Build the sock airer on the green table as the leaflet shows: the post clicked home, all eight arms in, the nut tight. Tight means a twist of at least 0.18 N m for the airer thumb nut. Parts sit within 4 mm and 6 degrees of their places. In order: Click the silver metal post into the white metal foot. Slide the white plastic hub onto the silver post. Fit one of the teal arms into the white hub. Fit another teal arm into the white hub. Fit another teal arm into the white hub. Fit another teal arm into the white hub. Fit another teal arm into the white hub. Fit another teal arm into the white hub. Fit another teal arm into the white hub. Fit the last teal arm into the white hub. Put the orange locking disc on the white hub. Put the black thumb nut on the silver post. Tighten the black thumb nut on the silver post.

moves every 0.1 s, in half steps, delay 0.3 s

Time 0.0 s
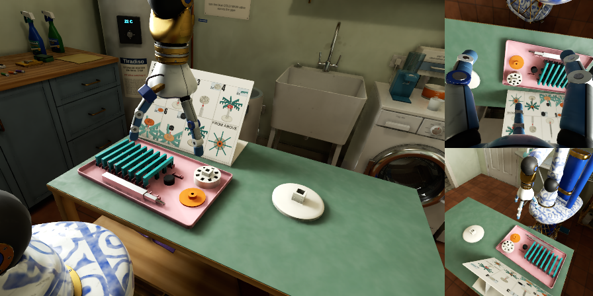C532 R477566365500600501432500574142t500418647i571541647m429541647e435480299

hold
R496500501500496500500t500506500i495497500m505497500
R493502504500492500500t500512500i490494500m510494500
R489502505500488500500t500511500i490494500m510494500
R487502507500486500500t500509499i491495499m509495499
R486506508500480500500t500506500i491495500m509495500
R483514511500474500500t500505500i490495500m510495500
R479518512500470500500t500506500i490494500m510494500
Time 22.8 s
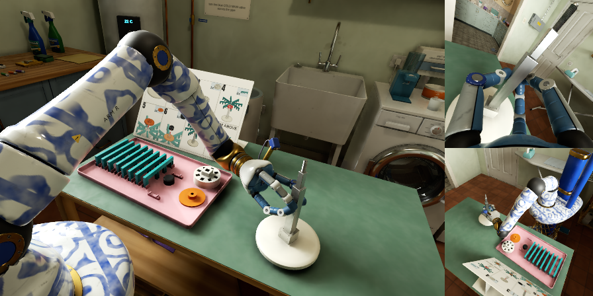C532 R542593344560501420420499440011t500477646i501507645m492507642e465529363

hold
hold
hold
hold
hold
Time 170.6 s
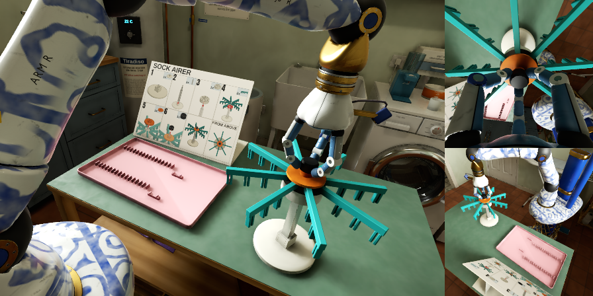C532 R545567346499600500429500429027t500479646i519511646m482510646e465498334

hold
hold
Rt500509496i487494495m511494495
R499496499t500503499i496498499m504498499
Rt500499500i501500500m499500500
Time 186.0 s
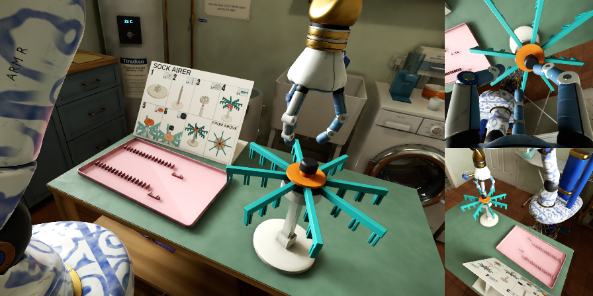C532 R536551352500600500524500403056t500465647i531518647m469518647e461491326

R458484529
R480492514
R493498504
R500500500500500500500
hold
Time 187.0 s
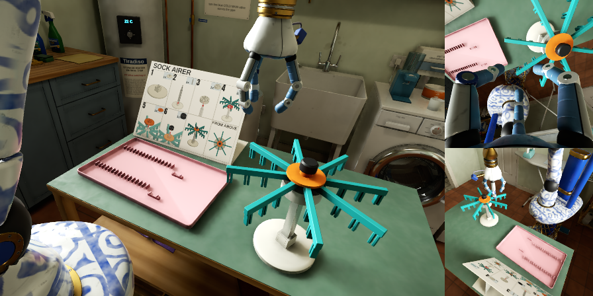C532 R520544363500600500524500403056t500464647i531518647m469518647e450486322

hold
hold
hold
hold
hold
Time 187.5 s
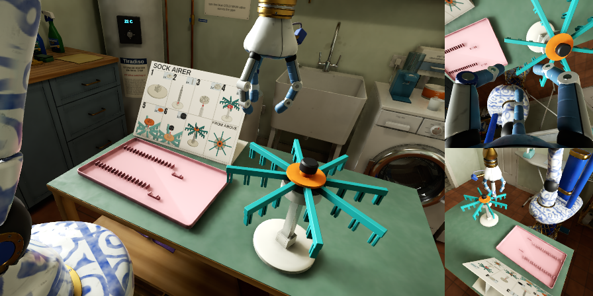C532 R520544363500600500524500403056t500464647i531518647m469518647e450486322

done
